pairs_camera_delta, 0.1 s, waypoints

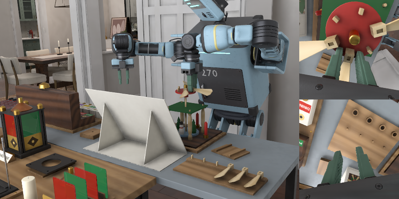R -134 -94 1760, 4 97 24, 100 -4 -2, 26. L 191 -51 1500, 4 97 23, 62 -21 76, 24. Base. Camera 551, -4 -97 -24

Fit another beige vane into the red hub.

R: position x=+0 y=+0 z=+1 | L: position x=+0 y=-8 z=-2 rotation rx=+0.1 ry=+0.9 rz=+0.3 grip=+8 | base forward=+1 left=+0 turn_left=+0.0
